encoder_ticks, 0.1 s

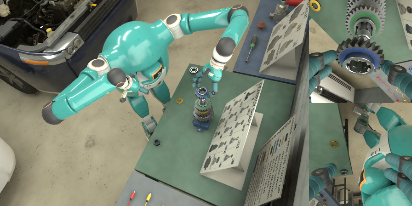R joints 111 84 -53 131 140 -85 -130, 276 -132 1075, -29 34 -89, -86 -50 8, 67, tips 0 -42 146, 12 42 147, -12 41 147. L joints 114 68 -65 100 -57 82 59, 471 88 1061, -9 -44 -89, 100 -5 -7, 64, tips 0 37 145, 12 -40 148, -12 -49 147. Torso joints 415. Base. Camera 983 -316 1907, -57 19 -80, 54 82 -19
3311,3005,1447,3534,3643,1082,565,67,0,-42,146,12,42,147,-12,41,147,3343,2825,1309,3187,1395,2982,2718,64,0,37,145,12,-40,148,-12,-49,147,415,0,0,2048

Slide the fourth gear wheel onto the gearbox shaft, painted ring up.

3311,3003,1446,3534,3643,1083,566,67,0,-42,146,12,42,146,-12,42,146,3321,2826,1308,3190,1396,2967,2711,50,0,22,142,12,-20,144,-12,-49,147,415,0,0,2048
